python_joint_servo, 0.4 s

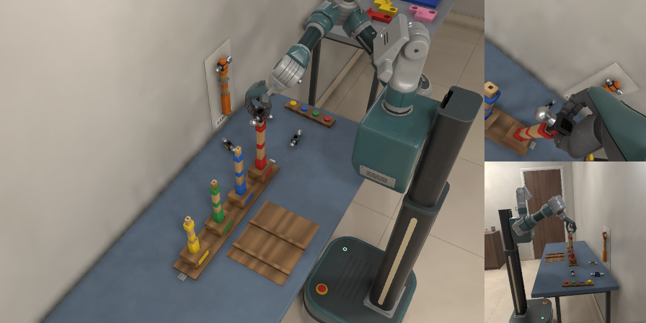R joints 118 21 -99 117 -100 87 -85, 451 49 314, -5 -8 -100, 100 1 -5, 25, tips 14 28 124, 23 68 125, 7 68 125, -10 42 56, -22 42 51. Torso joints 616. Base. Camera -137 971 1304, 39 -54 -74, -83 -55 -4
arm.servo_j([2.057, 0.358, -1.726, 2.050, -1.751, 1.511, -1.486])
arm.gripper.move(0.025)
arm.move_thumb(0.014, 0.028, 0.124)
arm.move_index(0.023, 0.068, 0.125)
arm.move_middle(0.007, 0.068, 0.125)
arm.move_ring(-0.010, 0.042, 0.056)
arm.move_little(-0.022, 0.042, 0.051)
torso.move(0.616)
base.move(0.000, 0.000, 0.000)

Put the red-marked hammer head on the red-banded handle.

arm.servo_j([2.050, 0.375, -1.739, 2.103, -1.830, 1.489, -1.416])
arm.gripper.move(0.010)
arm.move_thumb(0.016, 0.052, 0.116)
arm.move_index(0.022, 0.055, 0.121)
arm.move_middle(0.005, 0.056, 0.120)
arm.move_ring(-0.010, 0.043, 0.056)
arm.move_little(-0.021, 0.041, 0.052)
